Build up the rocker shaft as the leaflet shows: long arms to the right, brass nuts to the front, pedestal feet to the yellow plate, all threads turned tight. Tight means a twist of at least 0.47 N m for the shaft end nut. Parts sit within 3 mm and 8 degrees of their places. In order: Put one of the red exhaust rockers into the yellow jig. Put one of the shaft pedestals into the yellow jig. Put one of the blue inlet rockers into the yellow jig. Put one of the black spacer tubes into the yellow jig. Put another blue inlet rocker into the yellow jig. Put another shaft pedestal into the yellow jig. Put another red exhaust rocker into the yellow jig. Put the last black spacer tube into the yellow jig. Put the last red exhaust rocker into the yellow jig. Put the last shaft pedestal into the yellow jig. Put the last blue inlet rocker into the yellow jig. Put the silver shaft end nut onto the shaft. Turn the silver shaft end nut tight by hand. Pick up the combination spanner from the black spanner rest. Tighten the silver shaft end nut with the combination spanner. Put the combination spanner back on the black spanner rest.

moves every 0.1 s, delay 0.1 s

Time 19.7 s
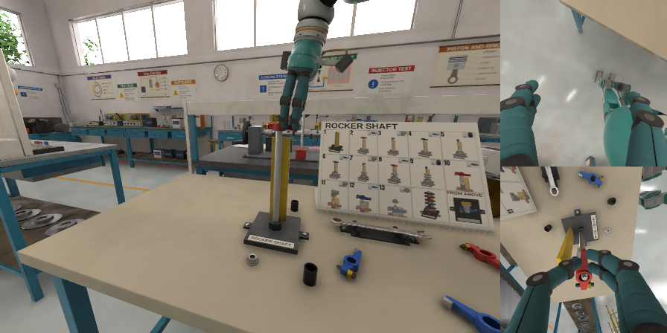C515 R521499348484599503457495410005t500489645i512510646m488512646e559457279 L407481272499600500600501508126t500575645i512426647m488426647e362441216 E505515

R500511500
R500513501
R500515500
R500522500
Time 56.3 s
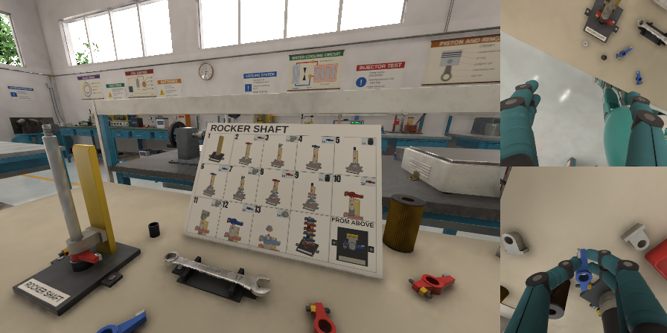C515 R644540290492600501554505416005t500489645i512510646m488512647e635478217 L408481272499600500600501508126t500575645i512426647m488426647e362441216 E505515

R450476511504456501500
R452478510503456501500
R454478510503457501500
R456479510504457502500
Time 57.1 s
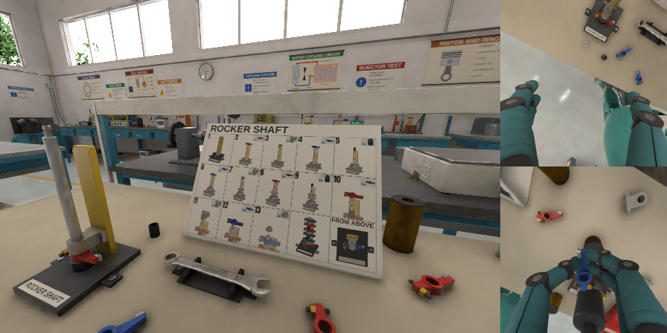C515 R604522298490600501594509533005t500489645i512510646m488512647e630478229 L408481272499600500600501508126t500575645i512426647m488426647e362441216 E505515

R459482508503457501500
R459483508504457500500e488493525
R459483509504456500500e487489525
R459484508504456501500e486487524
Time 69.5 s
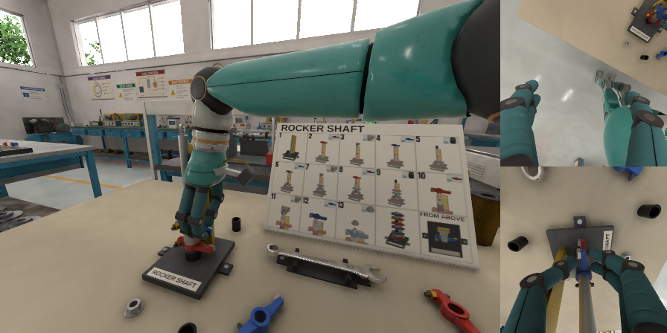C515 R477545324485599499466494406017t500482645i512515646m488518647e543486277 L408481272499600500600501508126t500575645i512426647m488426647e362441216 E505515

R501487500t500487500
R504484500500500499500t500490501
R507485499501502500500t500494501
R513485497503506501500t500499501
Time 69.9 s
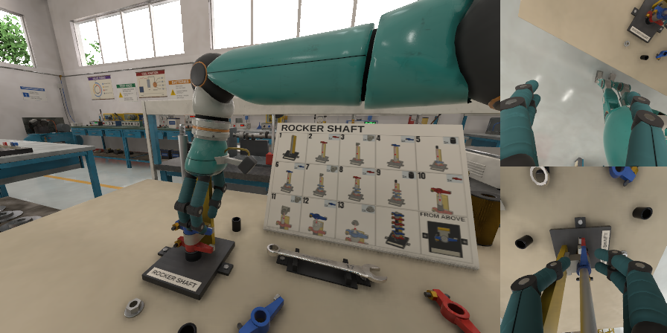C515 R479539324486599499465495406037t500471645i512525646m488525647e545483278 L407481272500600500600500508126t500575645i512426647m488426647e362441216 E505515

R519485497505510502500t500502500i500501501
R523487502507514503500
R524491509508518504500
R529495519511525508500
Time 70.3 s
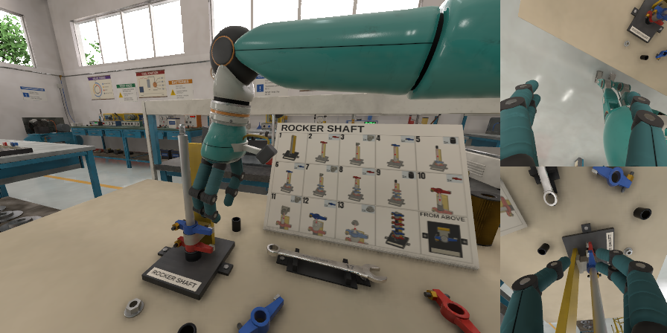C515 R488533325484598513447502415036t500472645i512526647m488526647e560484278 L407481272500600500600500508126t500575645i512426647m488426647e362441216 E505515

R534497529515531511500
R537499535516532514500
R535500538515529516500
R529503536510520512500
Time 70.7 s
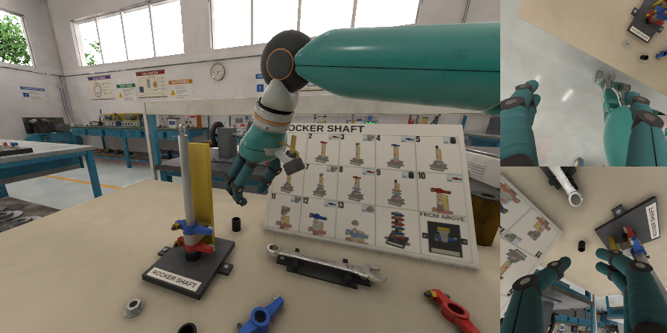C515 R504532340478588543414503449036t500472645i512526647m488526647e578490274 L407481272500600500600500508126t500575645i512426647m488426647e362441216 E505515

R521506532505510506500
R510507524
R502508516
R495509511
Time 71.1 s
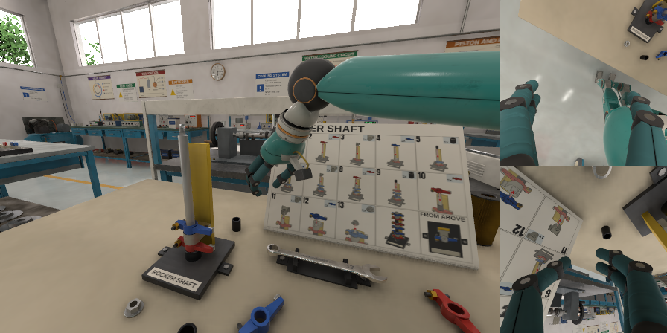C515 R509535351477584549410500457036t500472645i512526647m488526647e578492273 L407481272499600500600501508126t500575645i512426647m488426647e362441216 E505515

R489511508
R479516504
R469520501
R465521498
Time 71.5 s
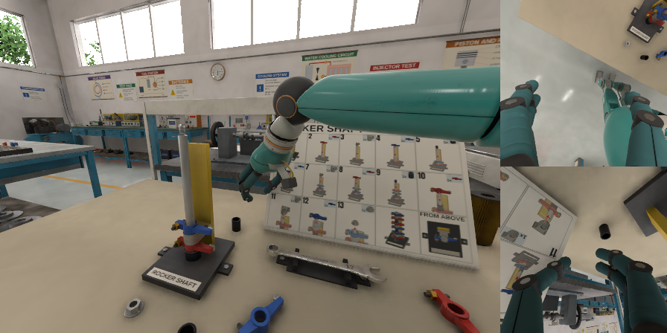C515 R501542354477585548410500457036t500472645i512526647m488526647e568494275 L408481272499600500600501508126t500575645i512426647m488426647e362441216 E505515

R467518498
R476513498
R486508498
R494504499
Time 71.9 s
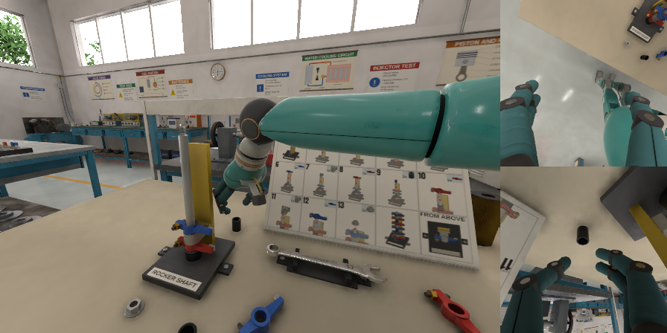C515 R490548353478584549410501457036t500472645i512526647m488526647e560496275 L408481272499600500600501508126t500575645i512426647m488426647e362441216 E505515

hold
hold
hold
R501504501
R502508501
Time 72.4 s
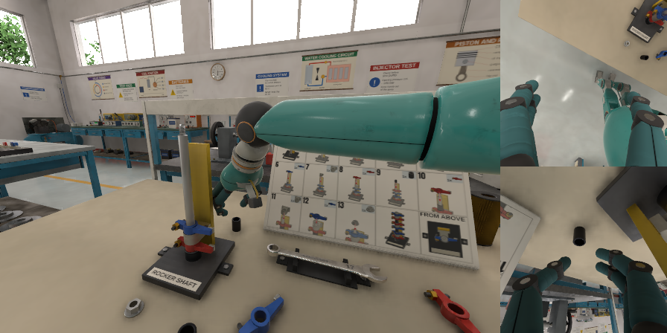C515 R490549353478584549410501457036t500472645i512526647m488526647e558497275 L408481272499600500600501508126t500575645i512426647m488426647e362441216 E505515

R503513501
R504515501
R503516501
R501514500500500501500
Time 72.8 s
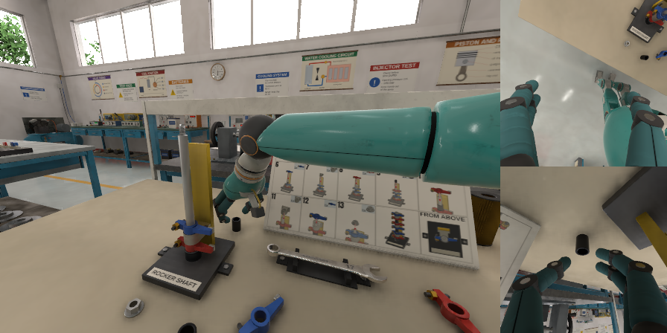C515 R491555354478584549410501457036t500472645i512526647m488526647e558500274 L408481272499600500600501508126t500575645i512426647m488426647e362441216 E505515

R500512500
R501511500
R500508500
R500505500
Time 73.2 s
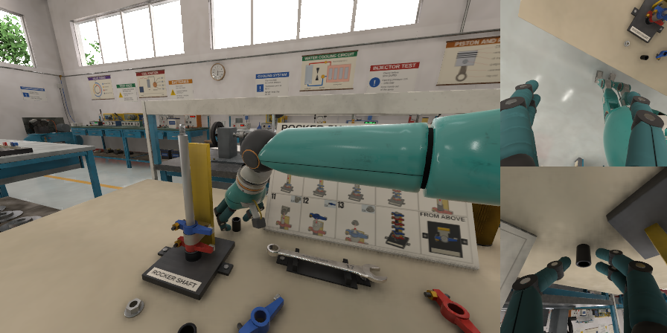C515 R491560354477584549410500457036t500472645i512526647m488526647e557502273 L407481272499600500600501508126t500575645i512426647m488426647e362441216 E505515

hold
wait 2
Rt500505500i500494500m500495500
hold
Rt500505500i500494500m500495500
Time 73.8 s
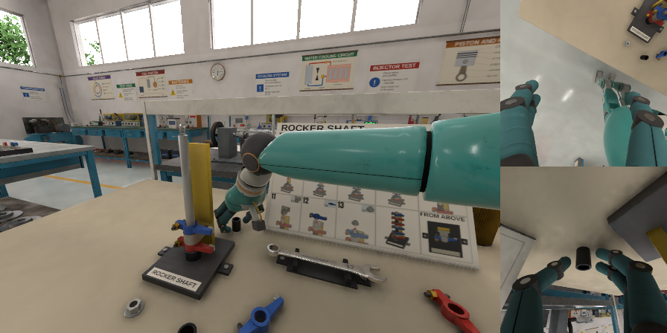C515 R491560354477584549410500457032t500474645i512524647m488524647e557502273 L407481272499600500600501508126t500575645i512426647m488426647e362441216 E505515

Rt500505500i500494500m500495500
Rt500505500i500494500m500495500
Rt500505500i500494500m500495500
Rt500505500i500494500m500494500
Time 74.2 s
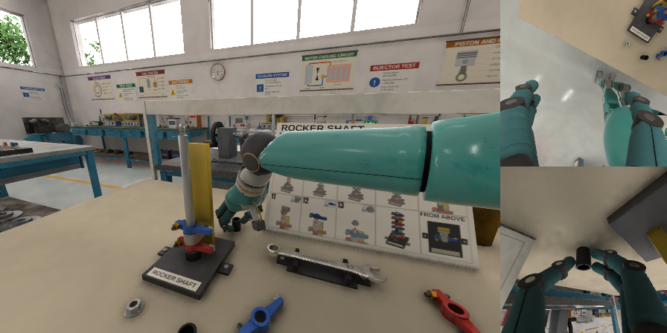C515 R491560354477584549410500457020t500480646i512517647m488518647e557502273 L408481272499600500600501508126t500575645i512426647m488426647e362441216 E505515

Rt500499500i500499499m500494500
Rt500499500m500494500
Rt500508497i500493497m500496498
Rt500516494i500488496m500493496
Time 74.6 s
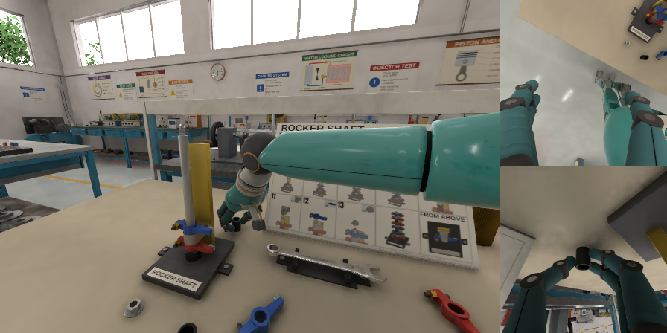C515 R491560354477584549410500457018t500479646i512516647m488514647e557502273 L407481272499600500600501508126t500575645i512426647m488426647e362441216 E505515

Rt500513495i500491497m500495497
R500498500t500513495i500490497m500493497
R500496500i500489497m500492497e502495502
R500492500i500489496
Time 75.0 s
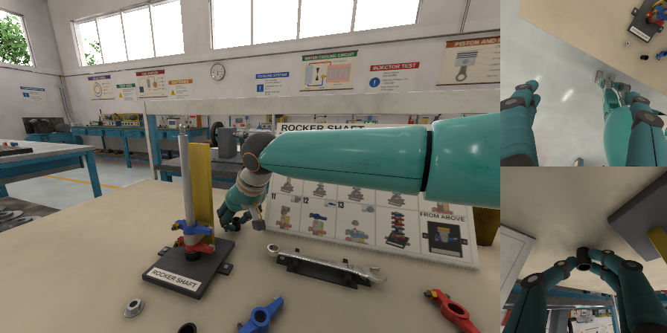C515 R491560354477584549410500457015t500483645i512515647m488514646e557502273 L408481272499600500600501508126t500575645i512426647m488426647e362441216 E505515

R500489500i500488496
R500487500
R500487500
R500491500
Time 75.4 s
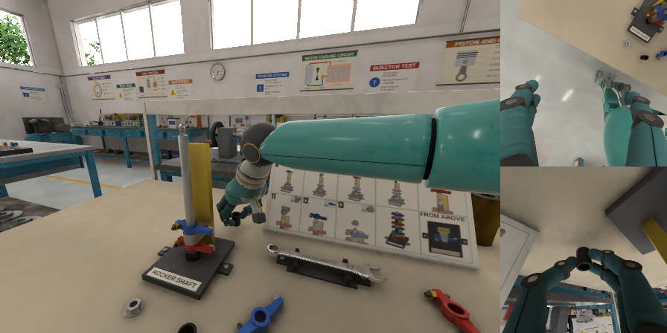C515 R491555354477584549410500457014t500483645i512515647m488514646e559499274 L408481272499600500600501508126t500575645i512426647m488426647e362441216 E505515

R500496500
hold
hold
hold
R503494500500501500500
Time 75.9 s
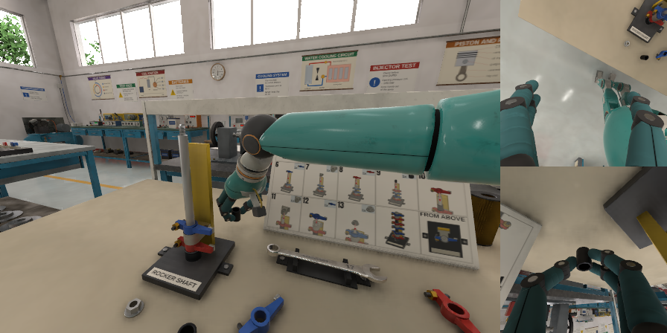C515 R491553354477584549410500457014t500483645i512515647m488514646e559499274 L407481272499600500600501508126t500575645i512426647m488426647e362441216 E505515

R507487500500502500500
R515474501499505500500
R522463501497508500500
R527453502496511501500i500487495m500491497
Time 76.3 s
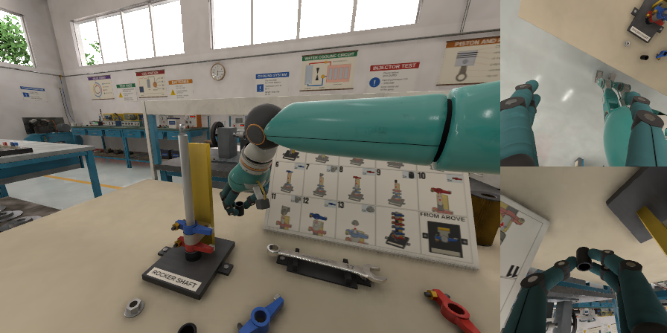C515 R496545354480585549407499462014t500483645i512515647m488514646e564494276 L407481272500600500600501508126t500575645i512426647m488426647e362441216 E505515

R528449502495513501500t500514495i500486494m500490496
R524451500496514501500t500516494i500485494m500489496
R516457497496513501500i500484493m500488495
R508461494497512500500
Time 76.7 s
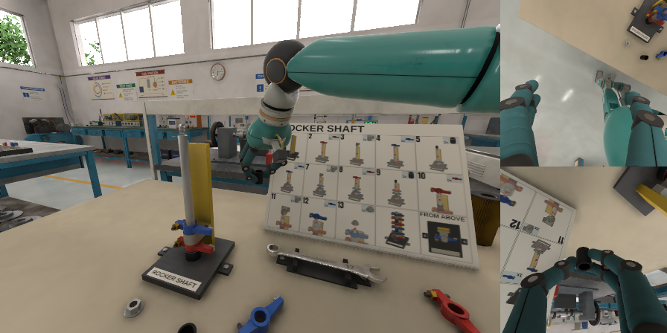C515 R507524354487587547402496481014t500483645i512514647m488514646e569484277 L407481272500600500600501508126t500575645i512426647m488426647e362441216 E505515

R500462491497512500500t500516493e495475504
R492464488497512500500t500511496i500488495m500493497
R485468486498512500500
R475471482498513500500
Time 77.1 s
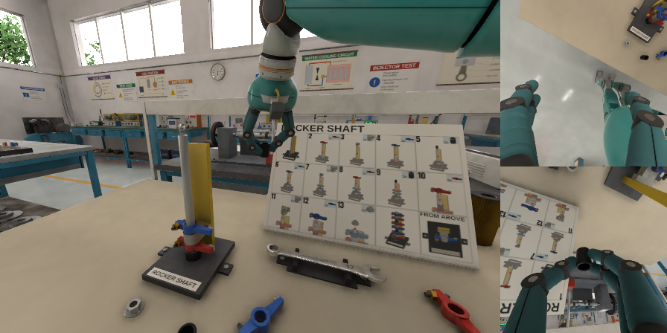C515 R506508349495589545400495499014t500483645i512514647m488514646e565474279 L408481272499600500600501508126t500575645i512426647m488426647e362441216 E505515

R467472479498514500500
R459472475499515500500
R453473472499515500500
R451474470499514500500
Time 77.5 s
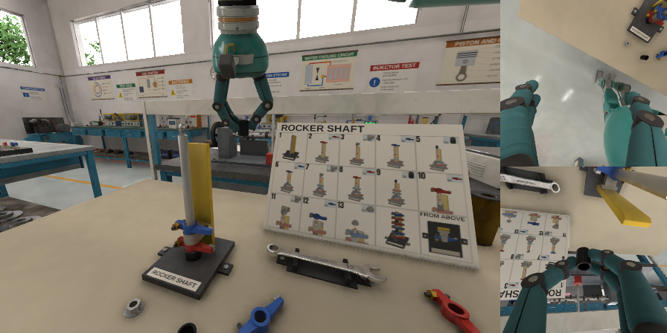C515 R491495339504590543402495520014t500483645i512514647m488514646e547465279 L408481272499600500600501508126t500575645i512426647m488426647e362441216 E505515

R452476471499513500500
R462483477500509500500
R475491485500504500500
R488497493
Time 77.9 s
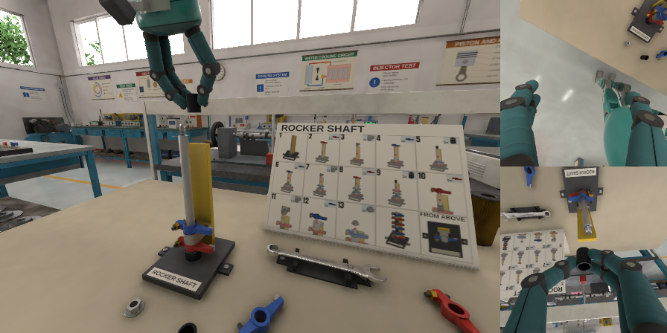C515 R473487328511591540407496536014t500483645i512514647m488514646e529458275 L407481272499600500600501508126t500575645i512426647m488426647e362441216 E505515

hold
R500501500
R500502500
R500503500
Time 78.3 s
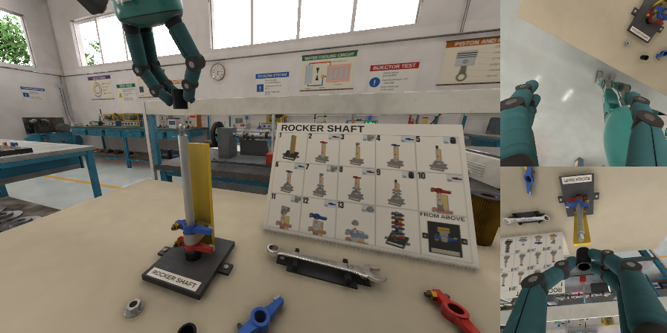C515 R471487327511591540407496536014t500483645i512514647m488514646e528458275 L408481272499600500600501508126t500575645i512426647m488426647e362441216 E505515

R500503500
hold
hold
hold
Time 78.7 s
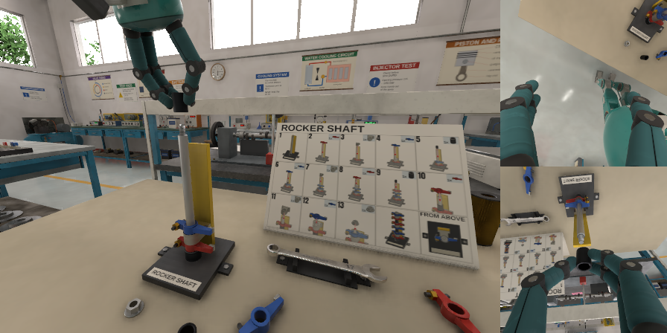C515 R471488327511591540407495536014t500483645i512514647m488514646e528459275 L408481272499600500600501508126t500575645i512426647m488426647e362441216 E505515

R500501499499500499500
R499503498497499498500
R499507498497498498500
R499512499i500487495m500494498
R500514499
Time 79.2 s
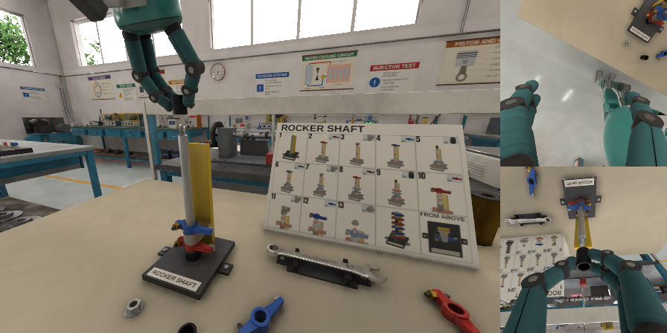C515 R471490326513592537406499535014t500483645i512514647m488514646e527460274 L407481272499600500600501508126t500575645i512426647m488426647e362441216 E505515

R500512499
R500510500
R500508500
R500507500
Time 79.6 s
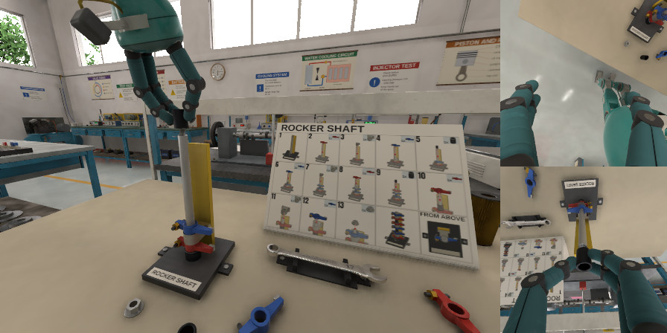C515 R470495326513592538406499535014t500483645i512514647m488514646e528463275 L408481272499600500600501508126t500575645i512426647m488426647e362441216 E505515

R500506500
R500505500
R500504500
R500506500
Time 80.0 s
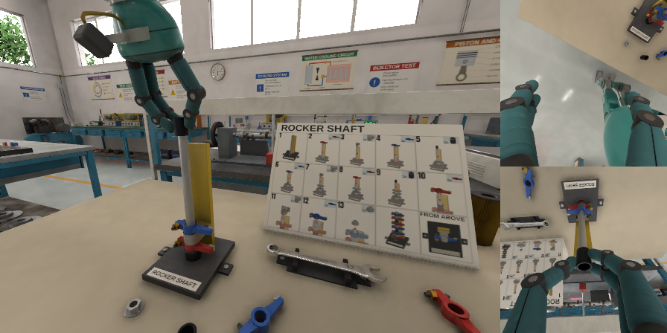C515 R470497326513592537406499535014t500483645i512514647m488514646e528464275 L408481272499600500600501508126t500575645i512426647m488426647e362441216 E505515

R500508500
R500510500
R499513500
R499519500
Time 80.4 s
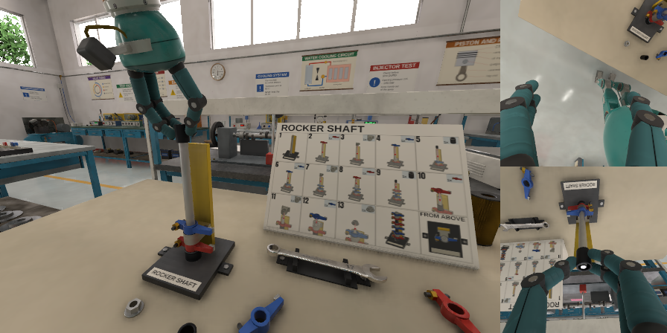C515 R471501326513592537406499535014t500483645i512514647m488514646e529467275 L407481272499600500600501508126t500575645i512426647m488426647e362441216 E505515

R499524500
R500528500t500514495i500486494m500493498
R500529499
R499529499
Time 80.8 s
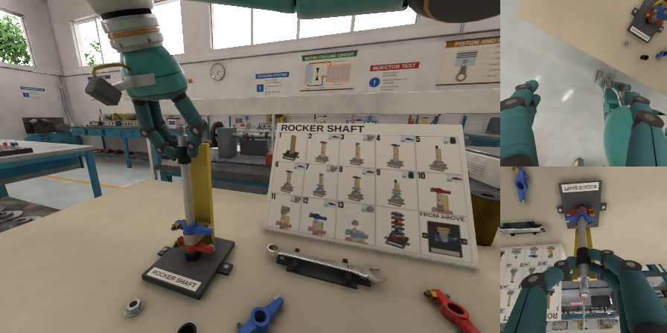C515 R471511326513592537406499535014t500482645i512514647m488514646e530472276 L408481272499600500600501508126t500575645i512426647m488426647e362441216 E505515

R500529500
R500529500t500515494m500492497
R500528500i500485493
R500529499
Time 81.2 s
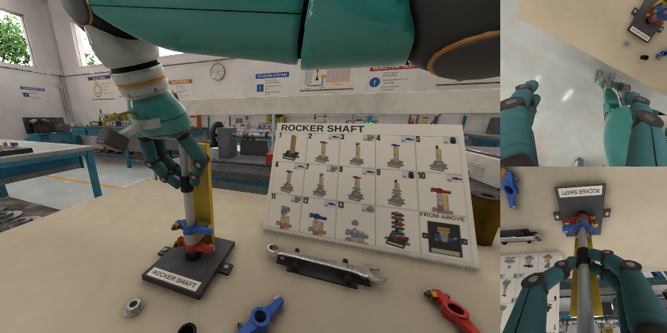C515 R471525326513592537406499535014t500482646i512514646m488513646e531482275 L408481272499600500600501508126t500575645i512426647m488426647e362441216 E505515

R500529499
R500524500t500516493i500485493m500491497
R500516500t500517493i500484493
R500509499
